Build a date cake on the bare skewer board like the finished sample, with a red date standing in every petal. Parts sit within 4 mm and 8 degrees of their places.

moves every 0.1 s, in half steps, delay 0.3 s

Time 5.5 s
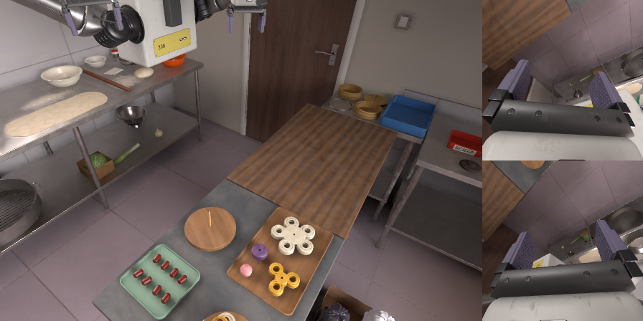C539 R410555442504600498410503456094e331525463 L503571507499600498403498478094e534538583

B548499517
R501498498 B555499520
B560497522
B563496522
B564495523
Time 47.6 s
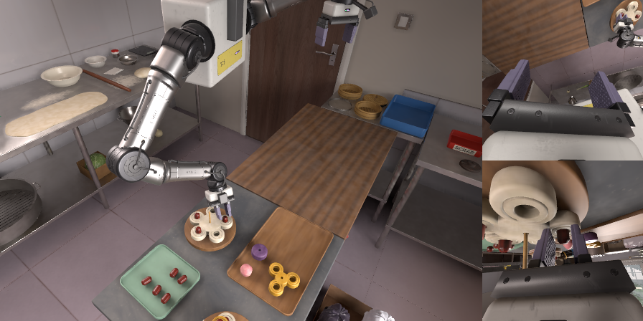C539 R488720431521586454590500543028e419638414 L572571483499600498408498461094e588538563

R492428485480464530500
R482418472474454539500e515452452
R470418458472450545500e514440446
R459430441472450550500
R451448431474452554500
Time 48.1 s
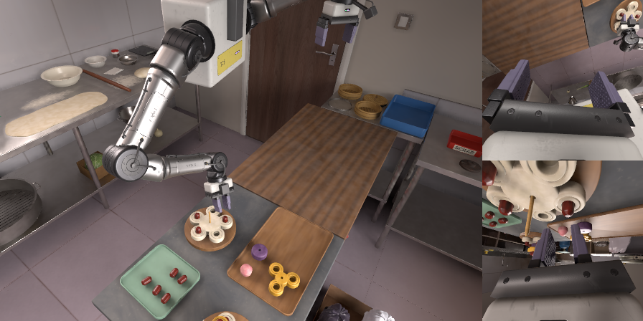C539 R485703428516584448574525562028e420630406 L572571483499600498408498461094e588538563

R445466423477454557500
R442484421483458559500
R442500421486460562500
R443514422488460563500
R445524426492462564500
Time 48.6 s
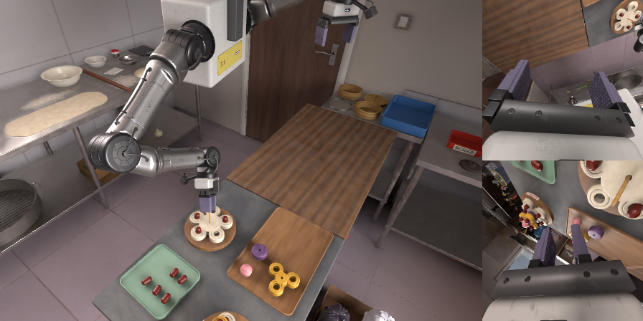C539 R473691412504576435525562575028e421615396 L572571483499600498408498461094e588539563

R445534429496464566500
R450544433499466568500
R453552441502468568500
R459560449508468567500
R466566457511470567500
